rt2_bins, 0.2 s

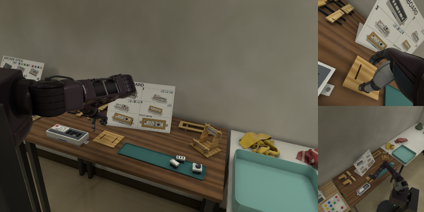R 499 -225 94, 0 1 -100, 80 -60 0, 61, tips 13 3 104, 20 76 105, 5 76 105, -8 34 55, -18 33 50. Base. Camera -510 -399 722, 89 -13 -44, -11 -99 7

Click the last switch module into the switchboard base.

0 113 88 128 128 127 103 62 128 128 128 128 128 128 128 128 128 128 128 128 128 128 128 128 128 128
